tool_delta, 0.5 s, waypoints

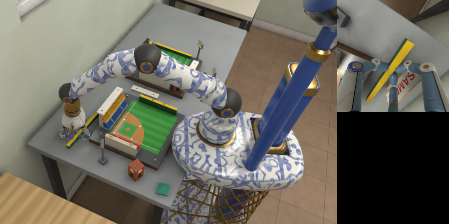R -260 1072 784, 0 100 -1, -91 0 41, 14, tips 0 -18 132, 10 8 131, -11 8 131. Base. Camera 1934, 9 74 66, 99 -12 0

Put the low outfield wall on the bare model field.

R501497440500500500487t500505497i498495497m502495498 B500500500
